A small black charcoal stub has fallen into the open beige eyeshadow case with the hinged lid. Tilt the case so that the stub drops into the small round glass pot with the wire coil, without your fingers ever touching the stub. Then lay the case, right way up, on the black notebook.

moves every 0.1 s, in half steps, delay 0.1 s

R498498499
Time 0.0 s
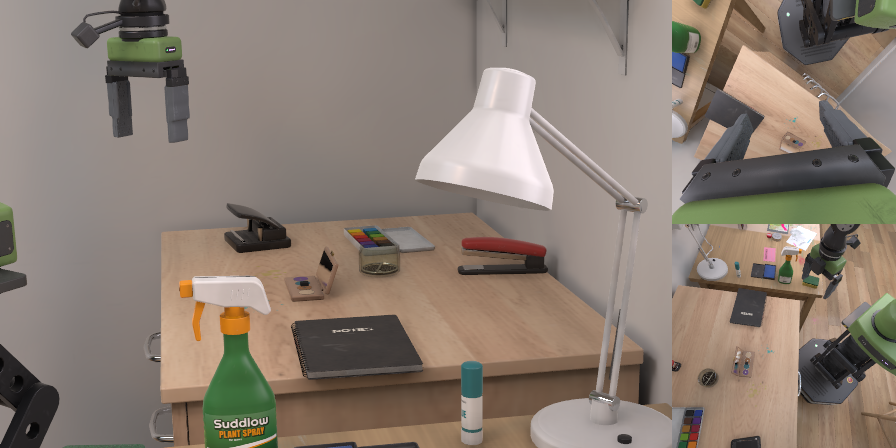C513 R436552624500600500420500560094e381459626

R503502502501498498500
R510508510504496498495
R523520523507490498500
R537532534511484496490
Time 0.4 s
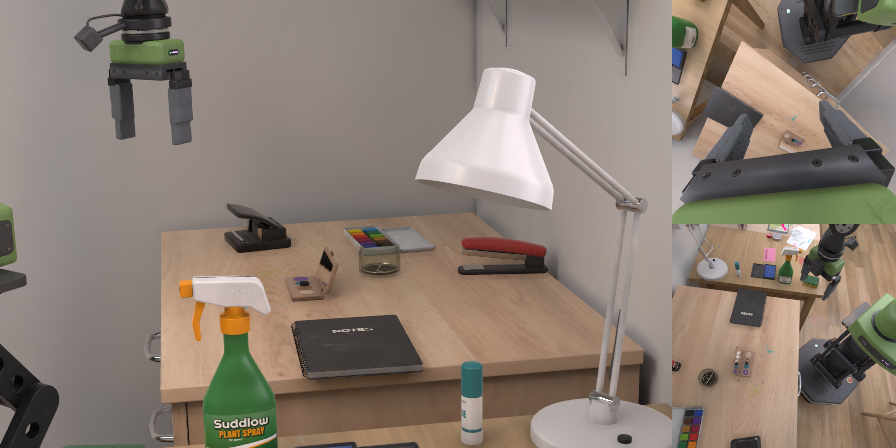C513 R438554625501600502418500558094e382460626

R552542547516478495500
R560550556520476493486
R566554561522474491500
R566556561522472491495
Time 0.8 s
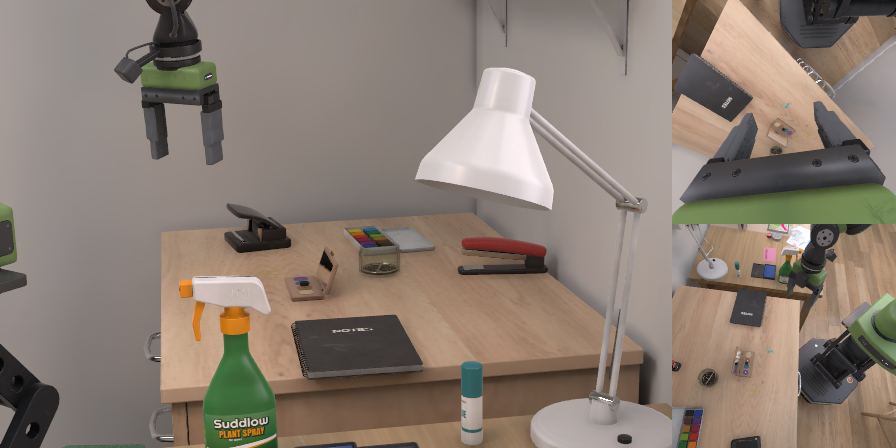C513 R449563635503599513411497545080e393465625

R565556563522472491500
R565556563523472490495
R565556563523474490500
R565554563522472491495
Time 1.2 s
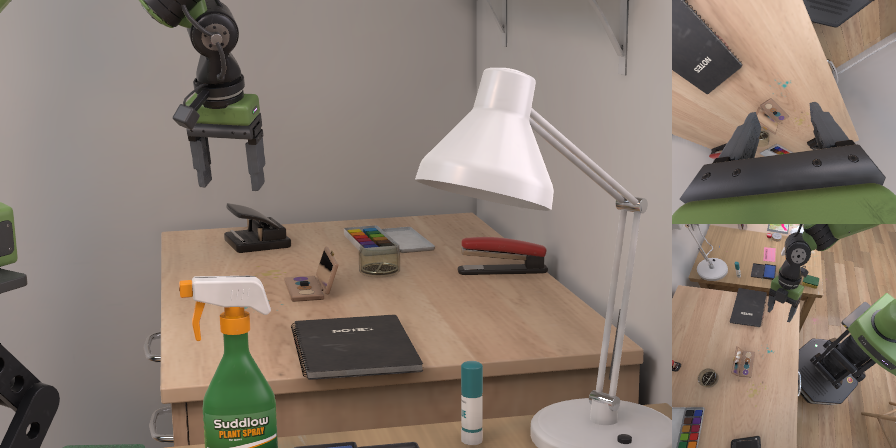C513 R462575648504596529403496525070e408476624

R565554563520472490500
R565554563521472489500
R562554563523474490500
R562554563522474491500
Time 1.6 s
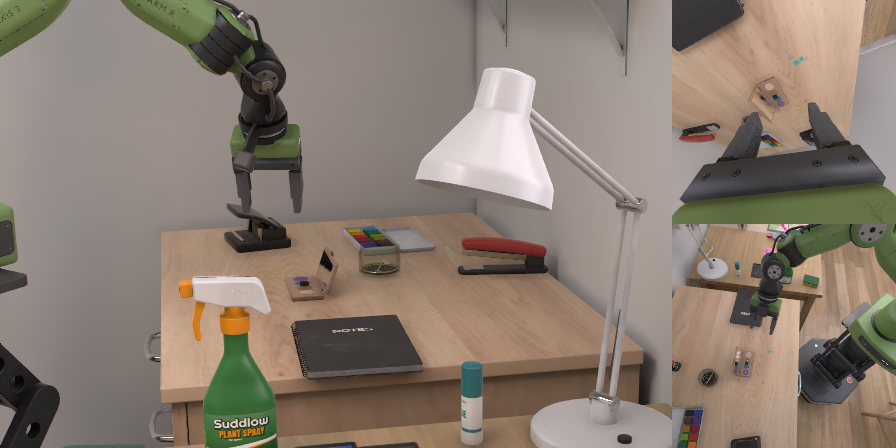C513 R476587661502590543400500506065e422494623

R559550558522474491500
R553544553519476492500
R541534539515482494500
R526522525509490495500
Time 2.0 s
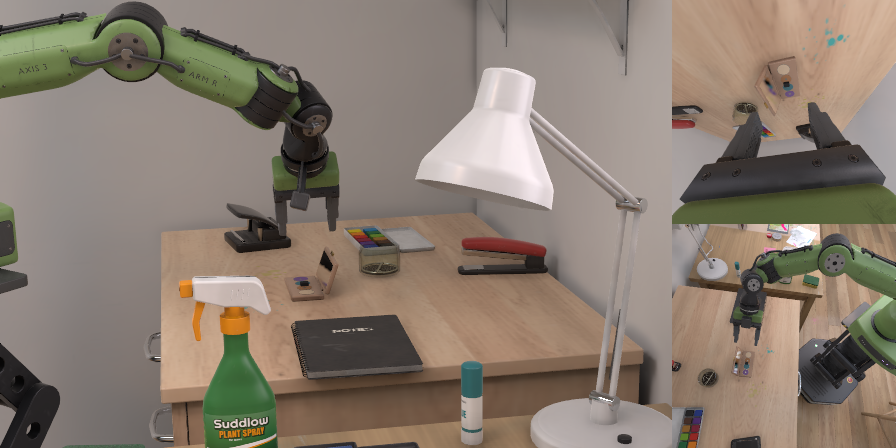C513 R487597673497584555401504488065e432520623

R513510513505496496500
hold
hold
hold
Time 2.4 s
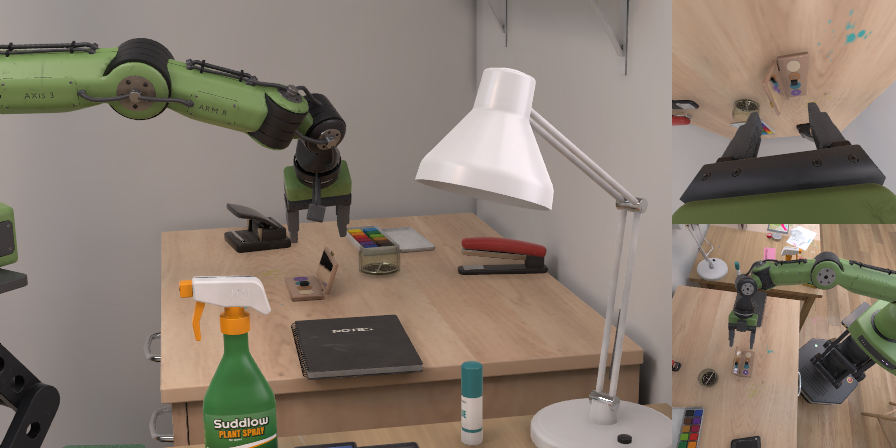C513 R490599675497582558401506485065e434532625

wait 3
R496496499
R496494499
hold
hold
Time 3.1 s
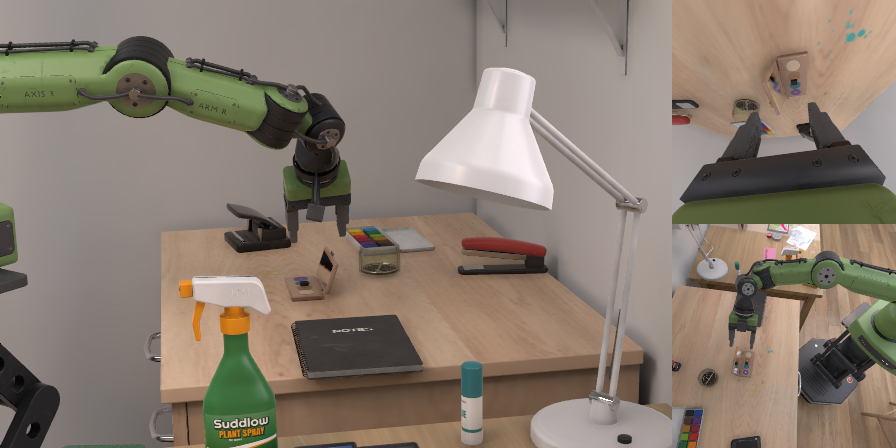C513 R490599676497582558401507485065e434531625

R497498500500498500494
R497502500
R498508503501500498500
R498518506
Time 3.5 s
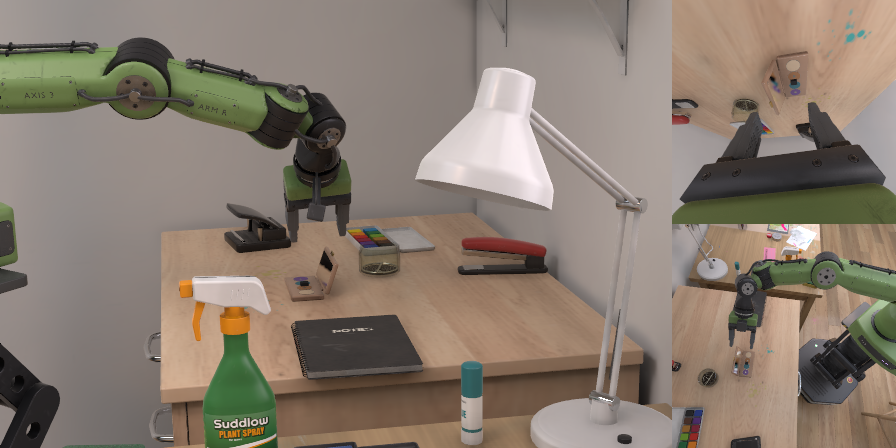C513 R490599676496582558401506485060e434532625

R498526509500500497500
R500534510500500497500
R500540510500500497500
R501538508
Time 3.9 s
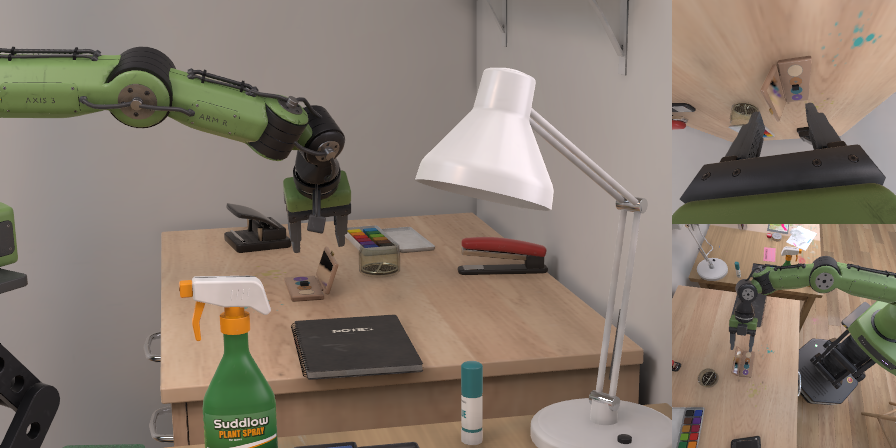C513 R490605677498582558401508485059e434536626

R500532507500500497500
R500522507
R499512504501500498500
R499504502501500498500
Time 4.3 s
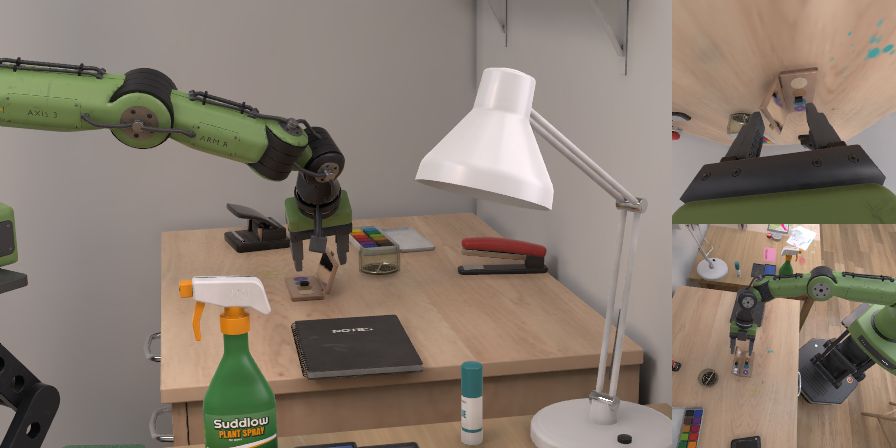C513 R491612679499582558402509485059e433543629

hold
hold
R497496500500500500467
hold
hold
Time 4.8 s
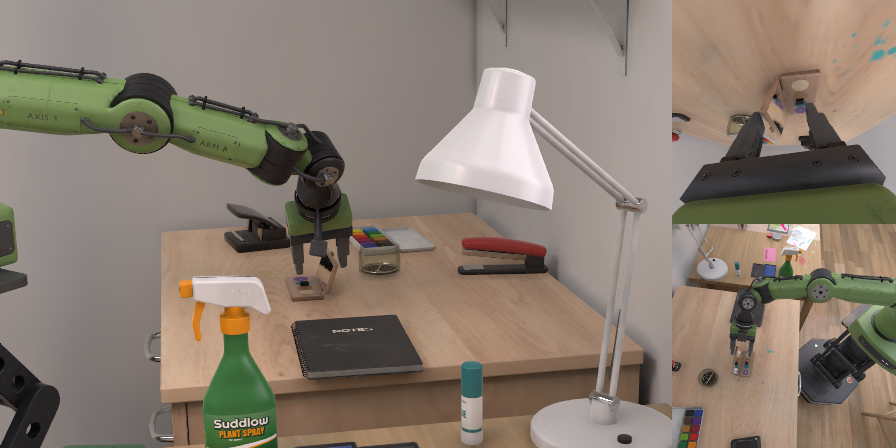C513 R491613679499581558402510485059e433544629

hold
hold
hold
hold
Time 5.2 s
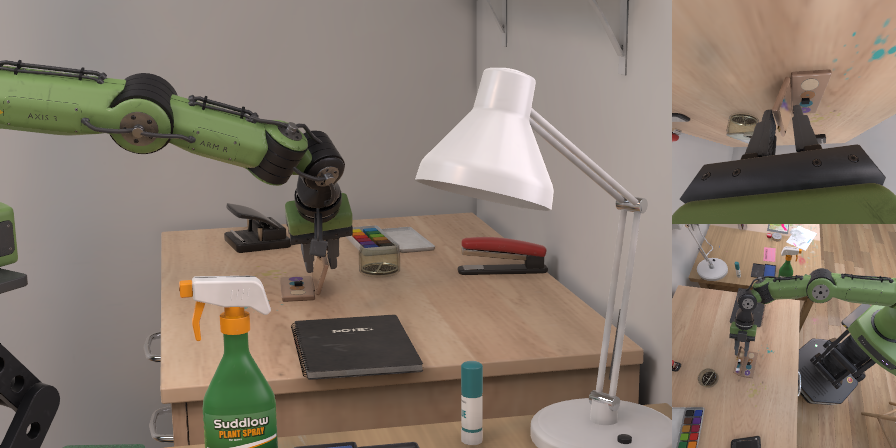C513 R491613679499581558402509485026e433544629

hold
R497498498500500500496
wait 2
R497496500
hold
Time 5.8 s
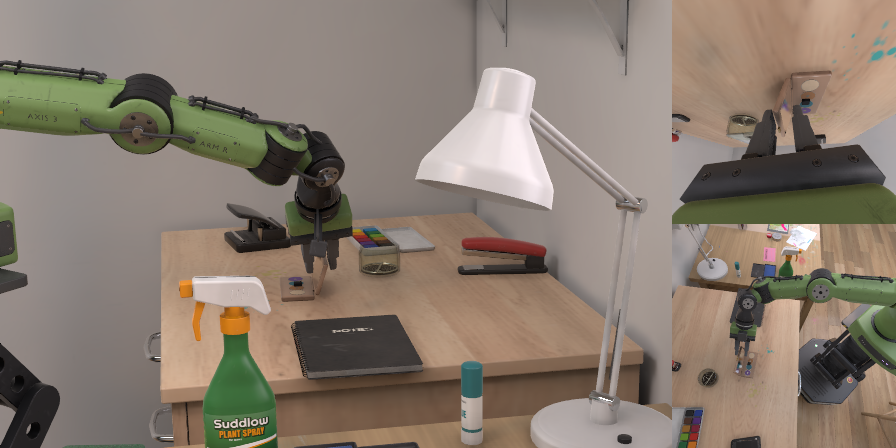C513 R491613679499582558402509485023e433544629

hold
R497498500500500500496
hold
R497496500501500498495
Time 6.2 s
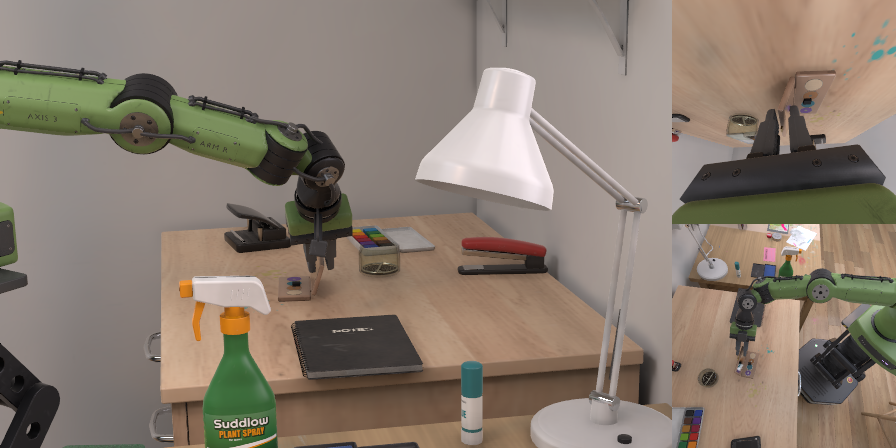C513 R491613679499582558402509485018e433544629

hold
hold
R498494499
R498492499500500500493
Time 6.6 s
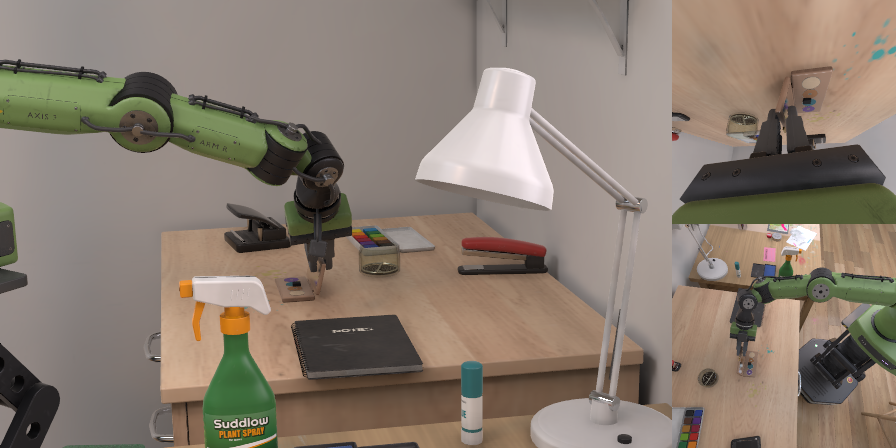C513 R491613679499581558402510485013e433544628

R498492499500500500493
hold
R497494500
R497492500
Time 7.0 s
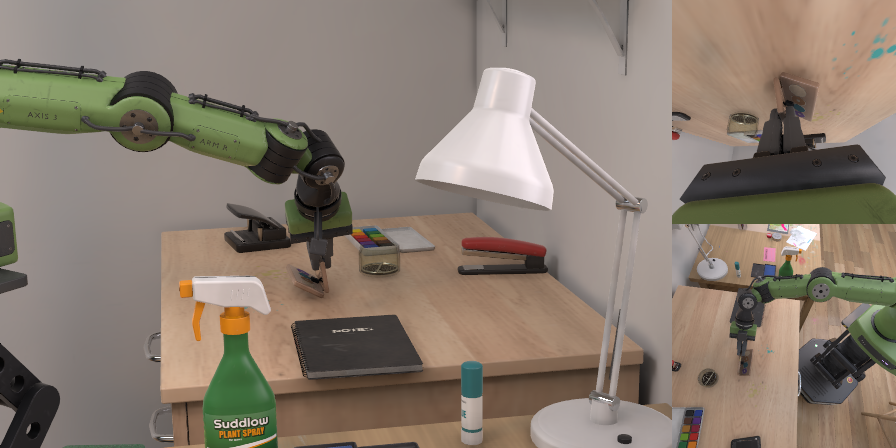C513 R491612679499581558402510485008e433543628

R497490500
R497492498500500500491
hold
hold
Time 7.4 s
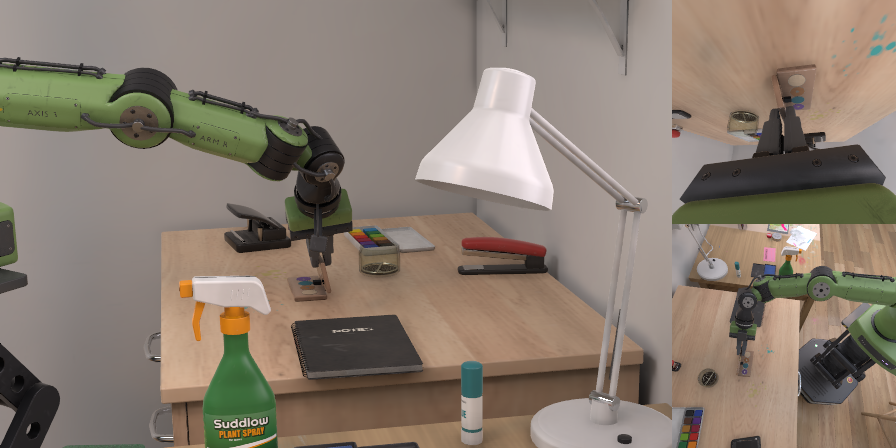C513 R491611679499581558402510485009e433542628

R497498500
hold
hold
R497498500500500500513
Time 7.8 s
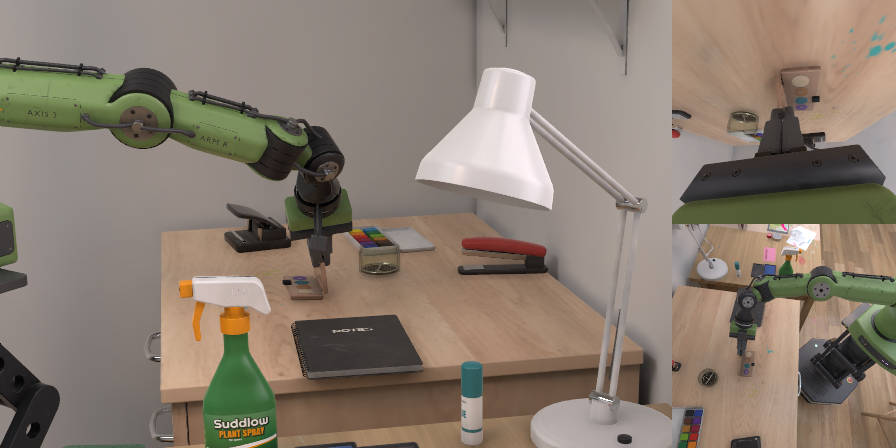C513 R491611679499581558402510485006e433542628

hold
hold
hold
hold
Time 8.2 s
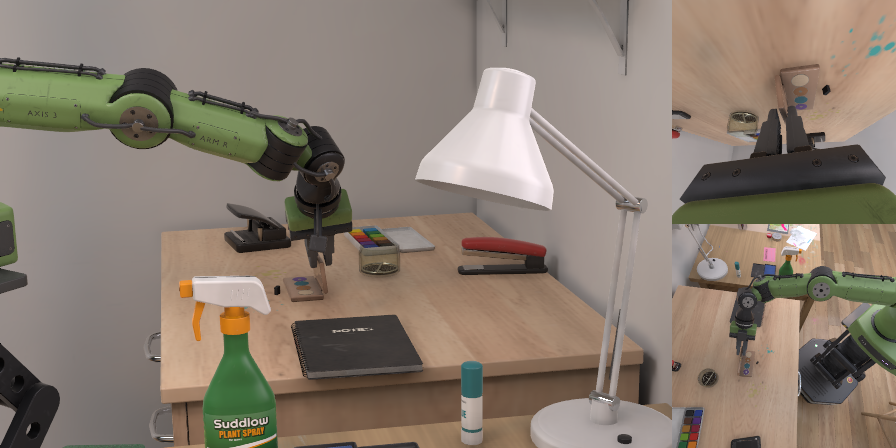C513 R491611679499581558402509485019e433542628

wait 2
R500498497
R499500494500500497500
R500504490501500496500
R501506488500500493500
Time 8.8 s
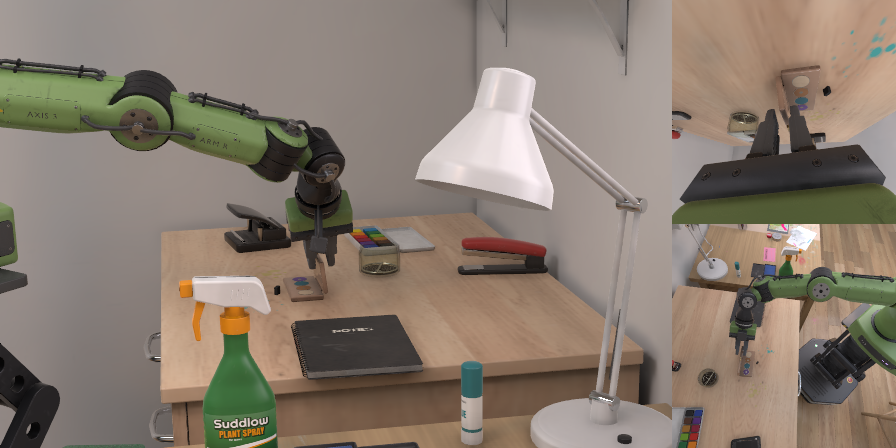C513 R491612679499581558402510485019e433543628

R503512487500500493500
R504510488
R501508488501500496500
R500502493
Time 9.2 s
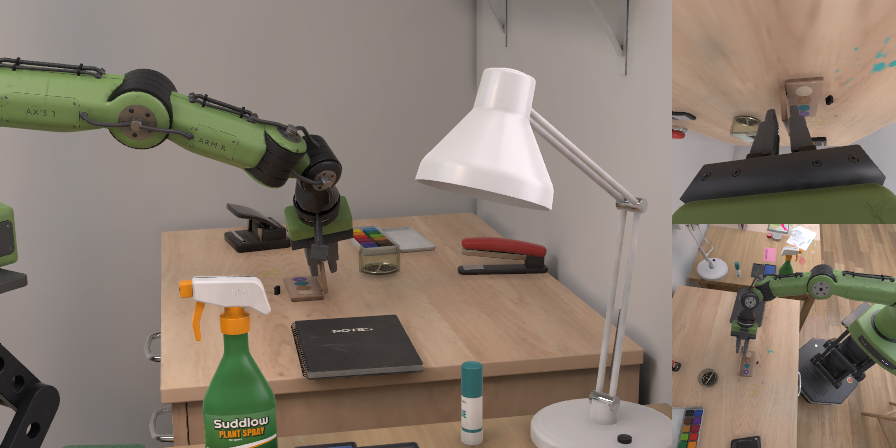C513 R492614676502581558402514485019e433543626

hold
hold
R497498500
R497498500500500500481
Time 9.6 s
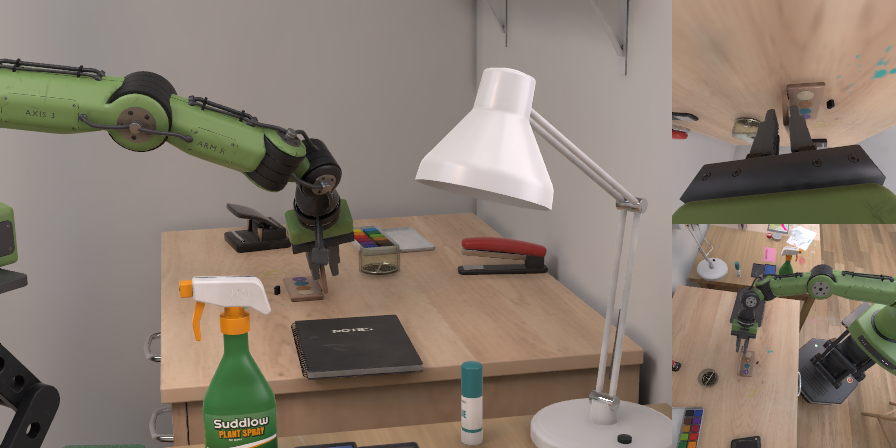C513 R492615676504581559402515485019e433543626

hold
hold
hold
hold
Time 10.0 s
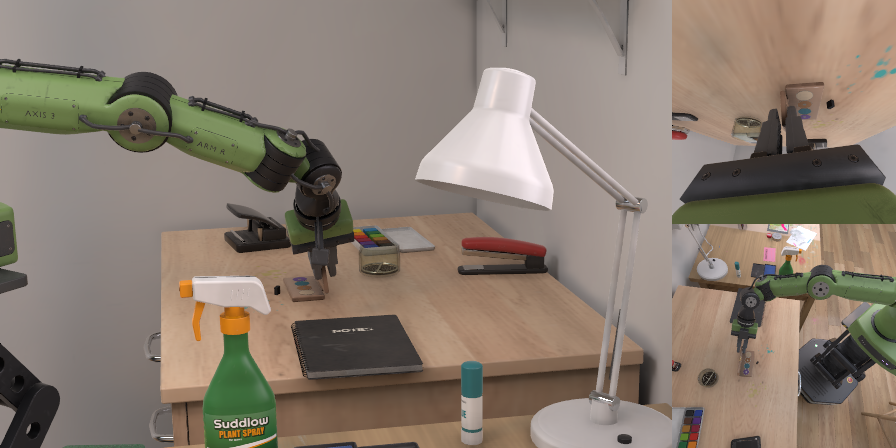C513 R492615676503581559402515485007e433543626

hold
hold
hold
R497496498501500498528
hold
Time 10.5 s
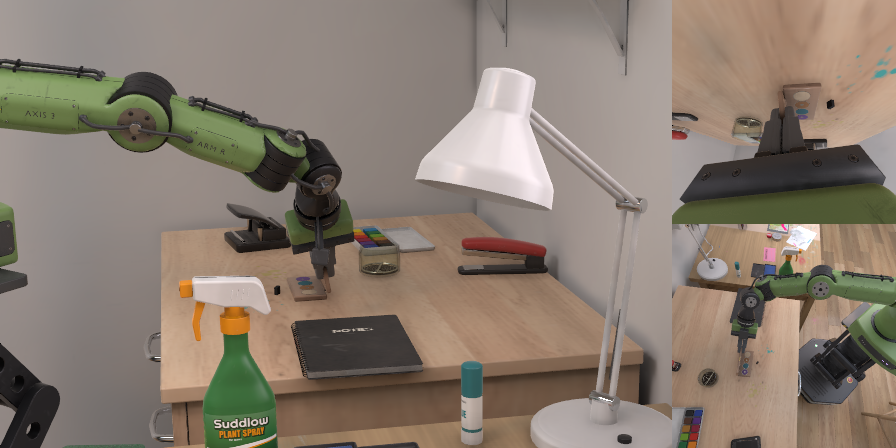C513 R492615676504581559402515485006e433543626

R498496499500500500500
hold
hold
hold
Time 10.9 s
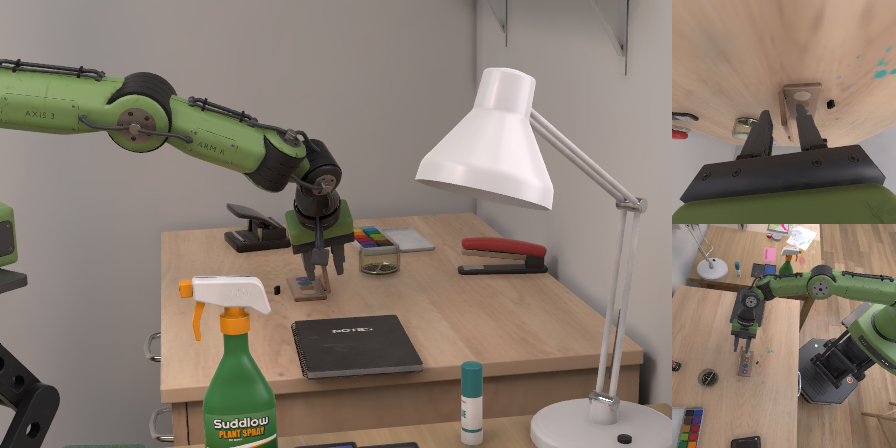C513 R492615676504581559402515485034e433543626

R496490495
R494478488
R494462478
R494448468
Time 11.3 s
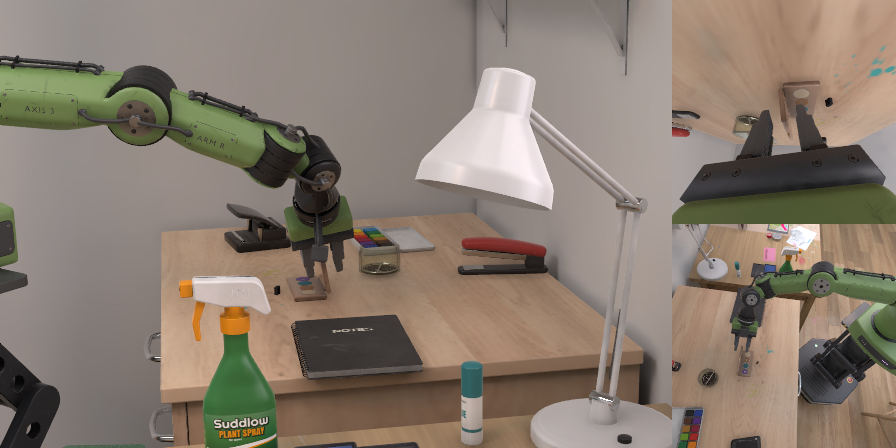C513 R492612674504581559402515485034e434541625

R493444467
R495454471
R495470484501508506500
R498484493502522517500
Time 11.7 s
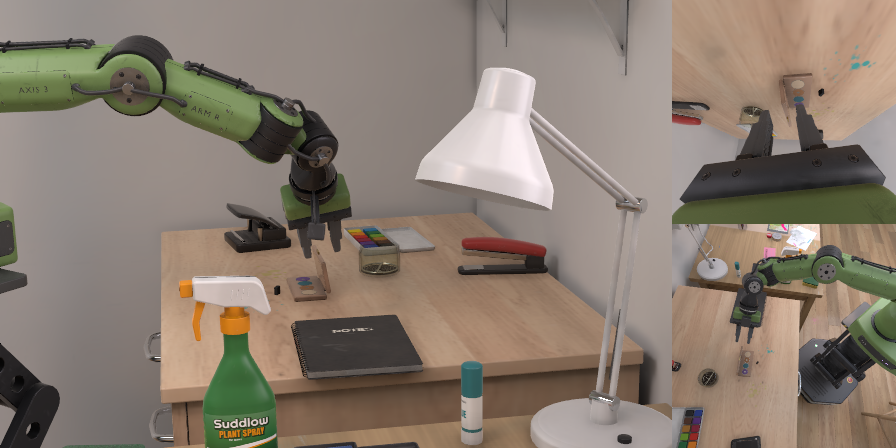C513 R492603668504581559402515485034e433531620

R496494499503544532500
R497498500502566550500
R497496500504584561500
R498496499504592566500
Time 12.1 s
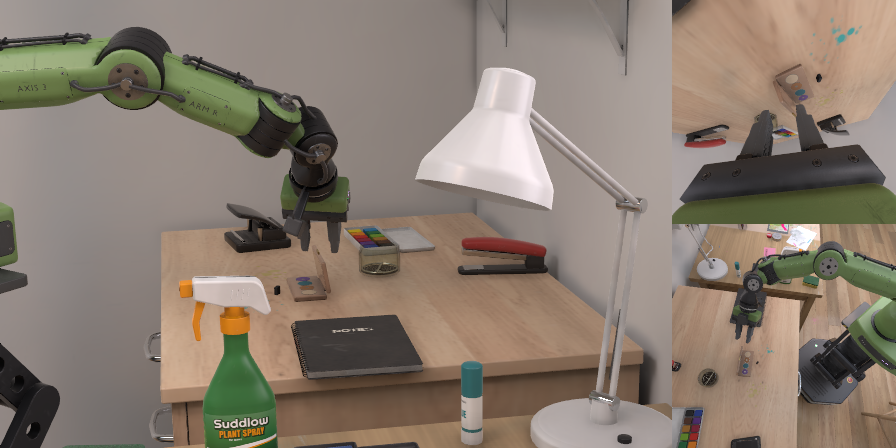C513 R491602668503581559403489521034e433528619

R497496498504592566500
R497498500504594566500
R497498500504594566500
R497498500505594569500
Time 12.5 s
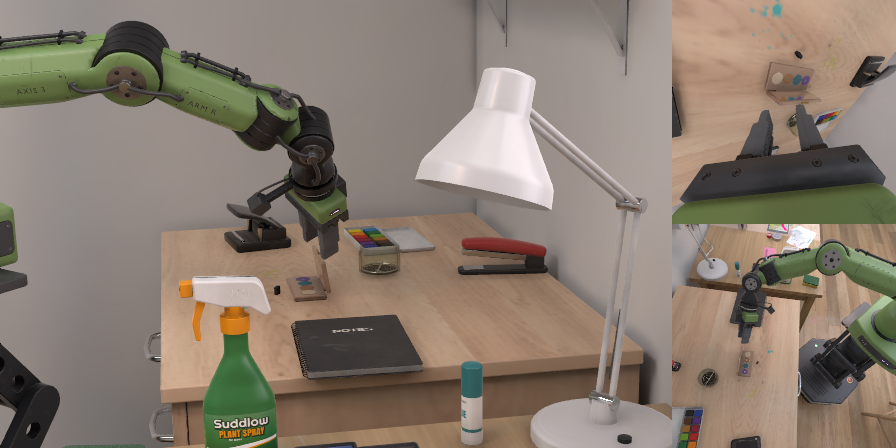C513 R491602668504581559451451572034e433526617

R498498499506592568500
R498496499504594566500
R498496499504594566500
R497496500505594569500
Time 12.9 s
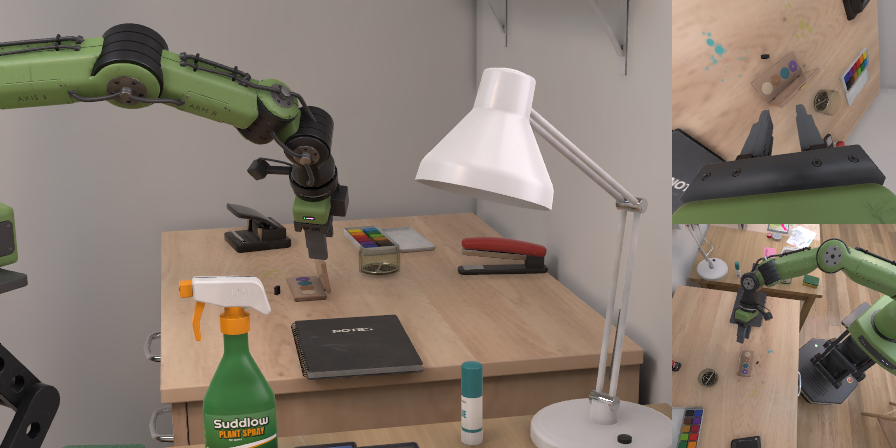C513 R491602668504581559530443577034e433527615

R497498500504590566500
R497498500505586562500
R497496500503574552500
R497496498502556540500
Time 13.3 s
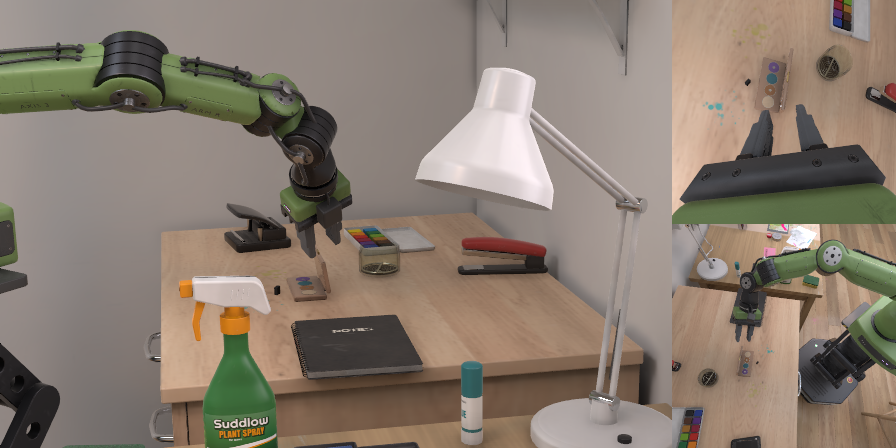C513 R491602668504581559588470536034e433529615

R497496500500536526500
R498498499501516511500
R497496500500504503500
hold
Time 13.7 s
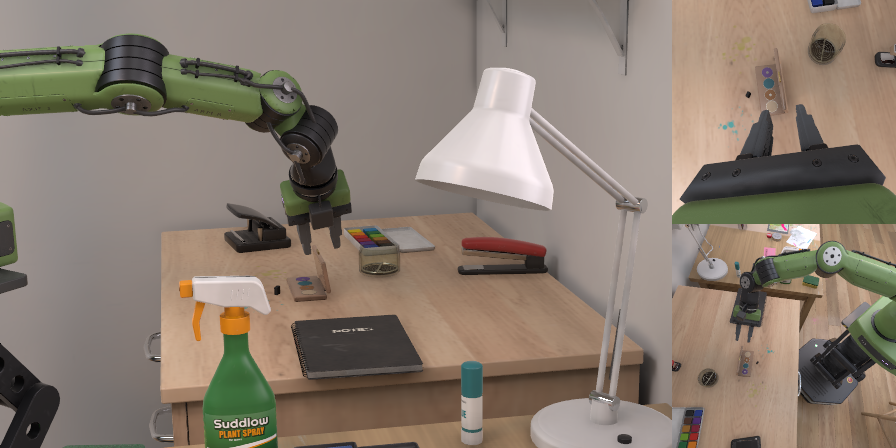C513 R491602668504581559598485515034e433530616

hold
hold
R498502503500500500488
R498506506
R499512512
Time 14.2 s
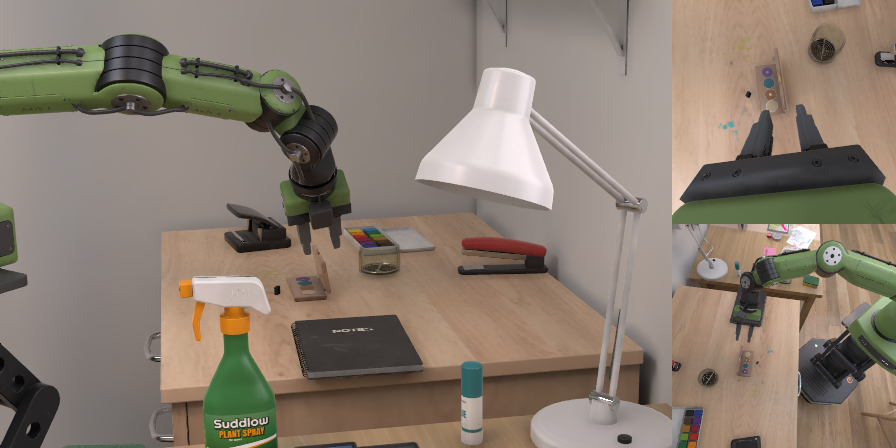C513 R491602668504581558598485515034e433530616

R499518517
R499524522
R499528522
R499524522
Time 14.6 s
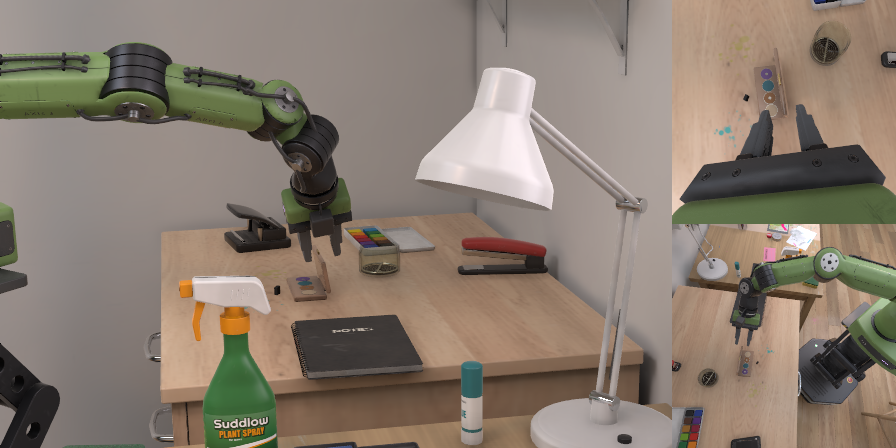C513 R492606671503581558598485515034e433533619

R498522519
R499514514
R498510509
hold
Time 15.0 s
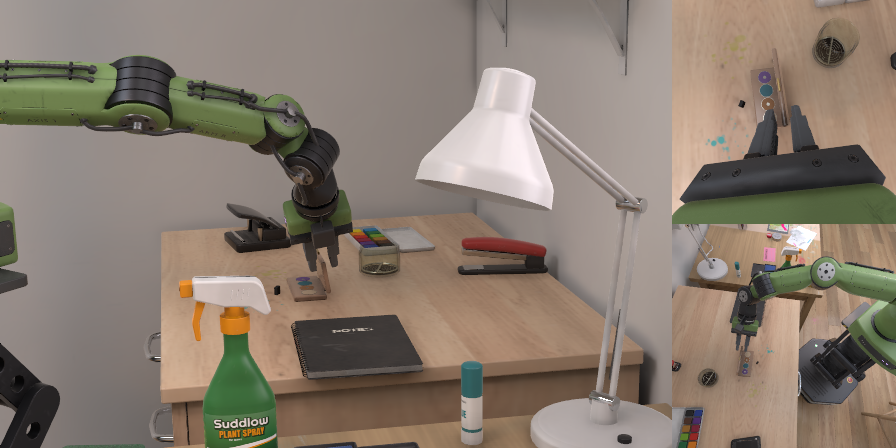C513 R492611675503581558598485515022e434538624

hold
hold
R498496499501500498478
hold
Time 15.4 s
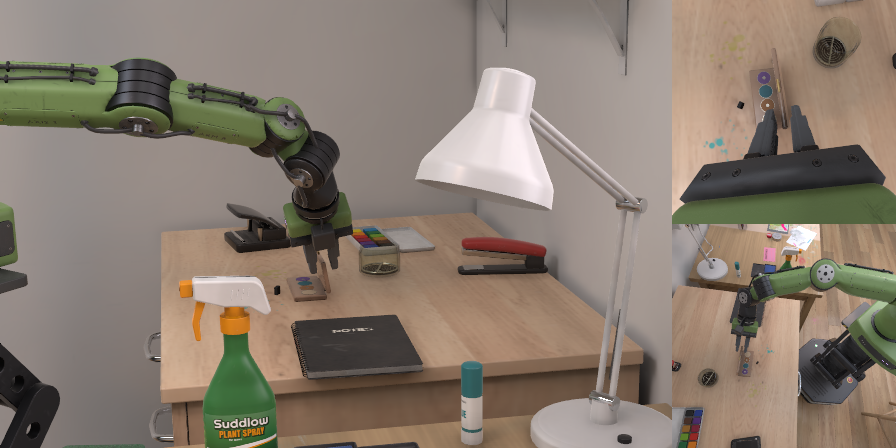C513 R492612675504581558598485515022e434538624

hold
hold
hold
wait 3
R496496502497500498500
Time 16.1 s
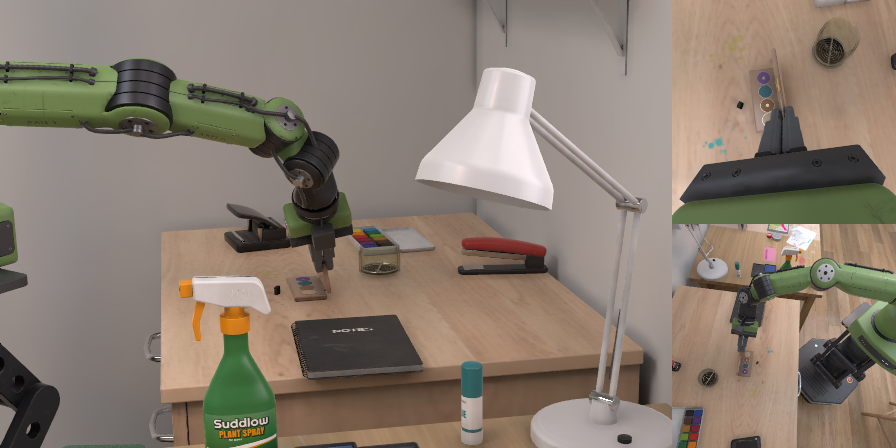C513 R492612675504581559598484515006e434538624

R495492504495500494500
R492486504491498485500
R491482505486498479500e498466470
R488478509484498472500
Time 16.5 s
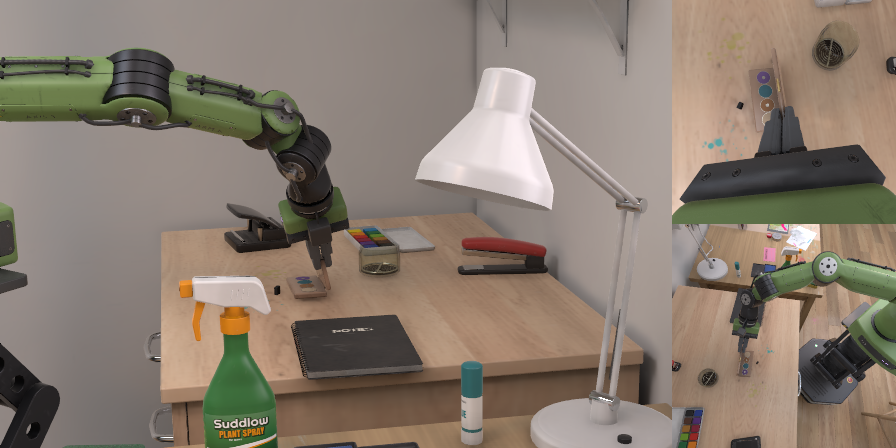C513 R491611676509583555596478517006e434535621

R484476511480496470500
R484474511479494469500
R485476513479494469500
R486480512479492469500
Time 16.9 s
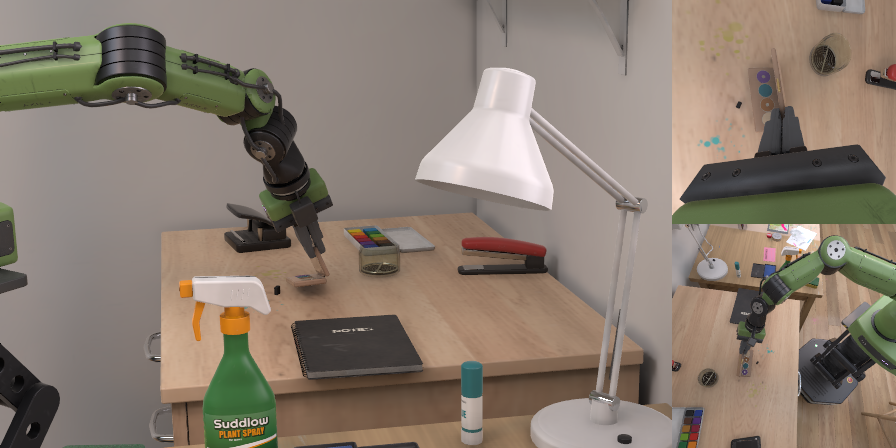C513 R489606679526586543589461524006e433526616

R486482512480490470500
R487484513480488470500
R489486514480486470500
R490488513481484473500
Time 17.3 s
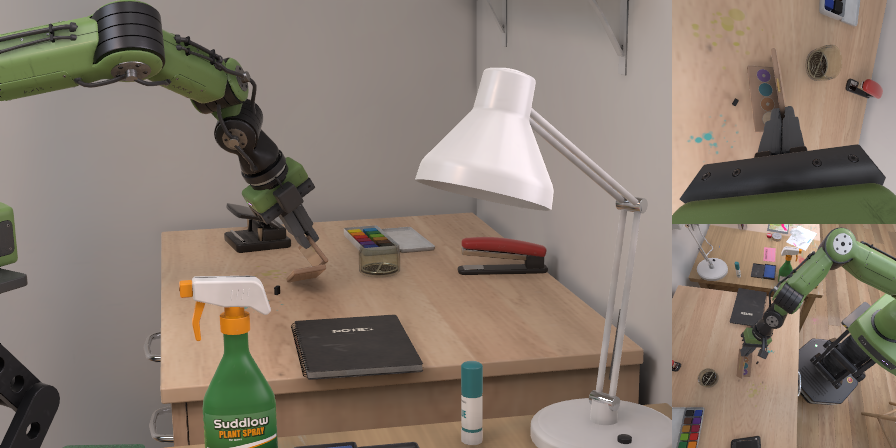C513 R486604681542584534577447536006e432519618

R493490510484480475500
R495490506485476476500
R496490505485472476500
R496492505487472477500
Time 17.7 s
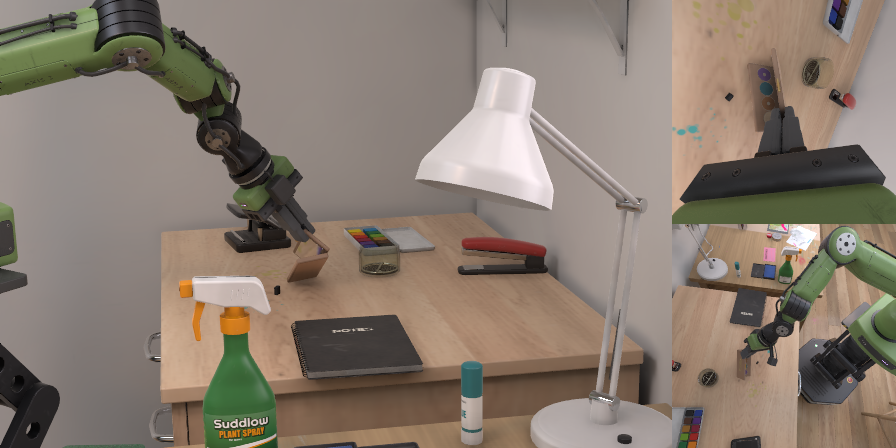C513 R485602683552579531559440553006e431516621

R497492508489472479500
R498494506489470479500e500504490
R496492505489470479500
R495494504489470479500
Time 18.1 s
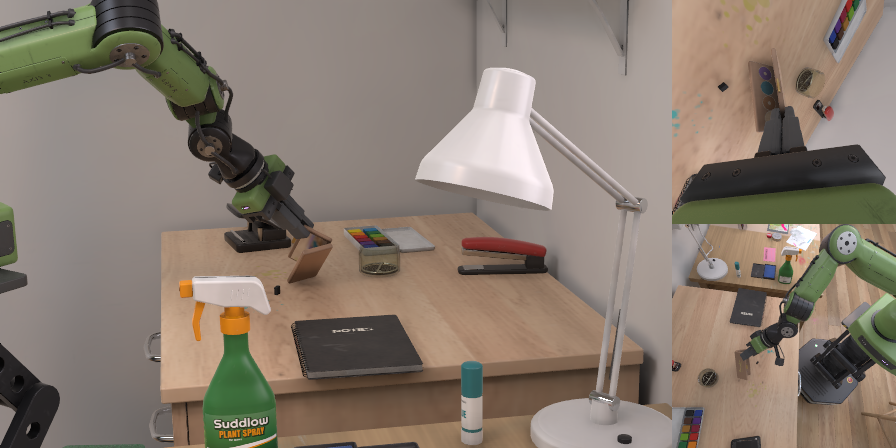C513 R485601685557574536537438569006e431515621

R496492505487470480500
R497492508486470482500
R495490509485470481500
R493488512482470481500
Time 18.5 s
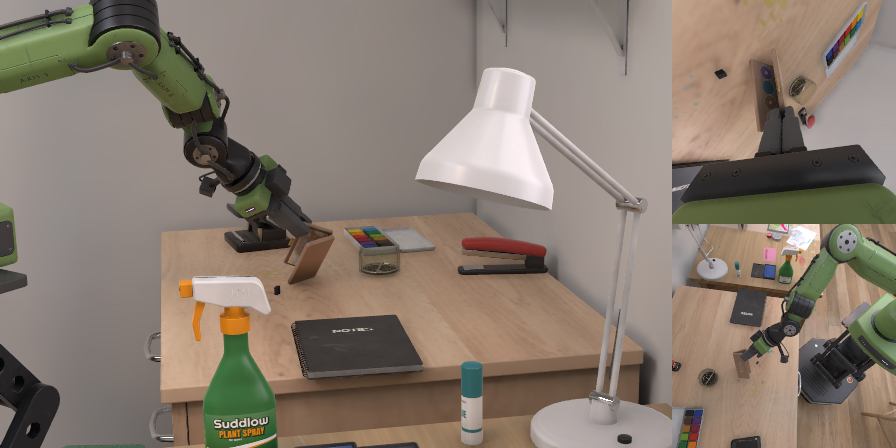C513 R485600686559569542513441580006e431515619

R490486513481472483500
R492484514479474484500e497488513
R490486513478474483500
R487488513478474483500
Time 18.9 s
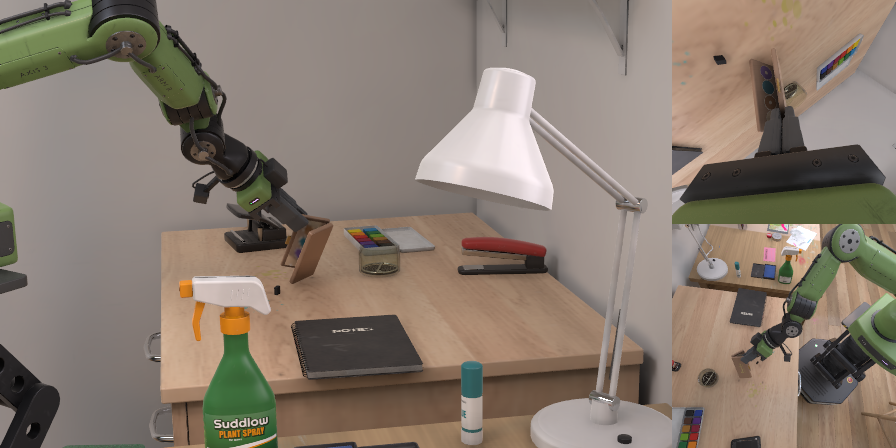C513 R483598689559568544489453588006e430512621

R485490513479474481500
R483492512480474480500
R483496509481474478500
R481498508484474478500
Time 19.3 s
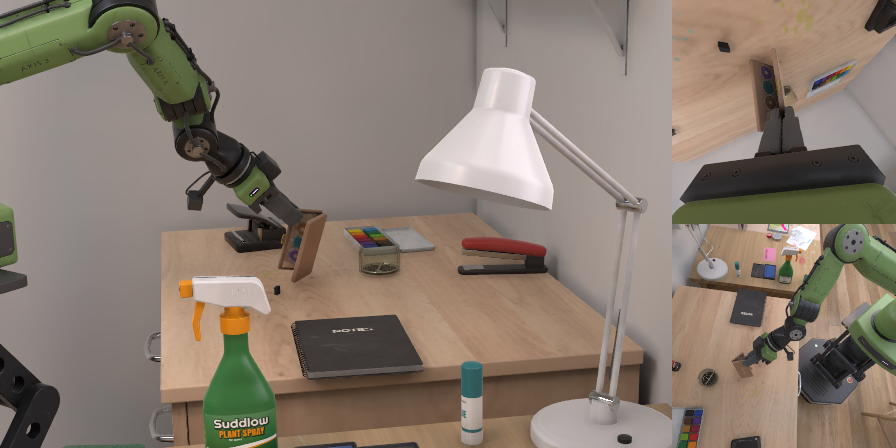C513 R481597691560567545467469589006e430510624

R482500507484474478500
R481504505484474478500
R479504504485474476500
R479504501487478477500
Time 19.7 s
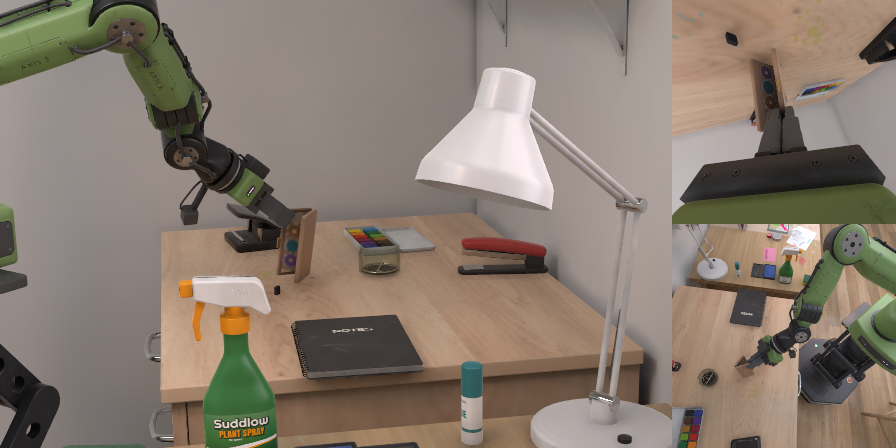C513 R477597693561562549447486584006e430510625

R483504499490480480500
R487502500494486485500
R491500498496490492500
R494498498498496496500
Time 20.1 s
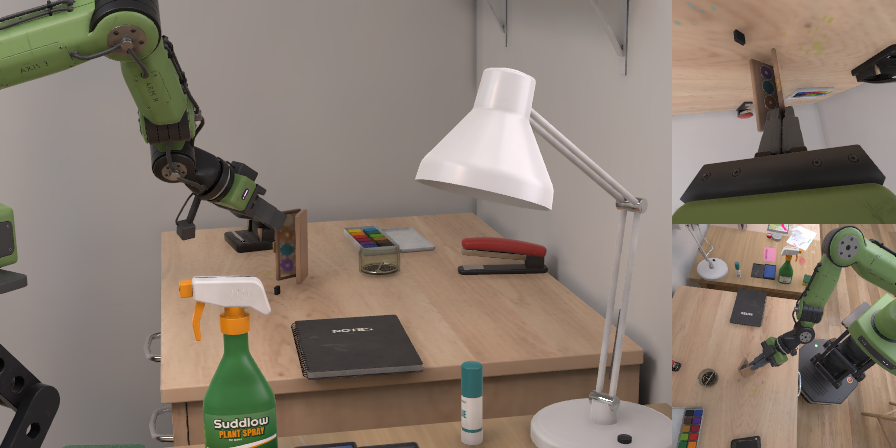C513 R474598693563558553436499577006e430512624

hold
hold
hold
R497496498502502501500
R495496494502506501500
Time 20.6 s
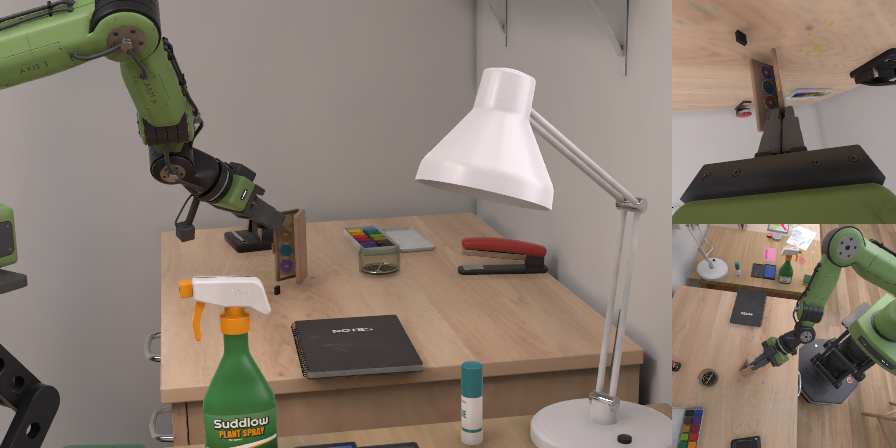C513 R474599693562557553435500576006e430513623

R493496487505510504500e500502493
R491498483506514505500
R490498477508518506500
R488498476506518505500
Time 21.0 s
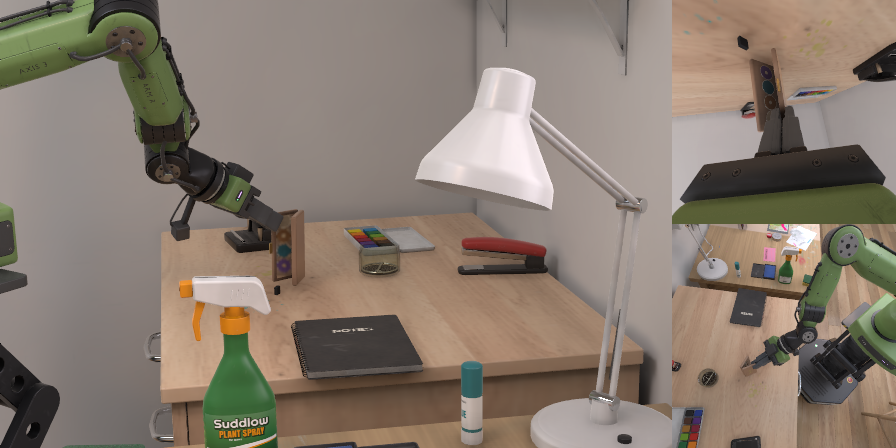C513 R473598691564558550441496580006e430513622

R487498475505514504500
R488498476503510502500
R488498476
R488498476502502501500
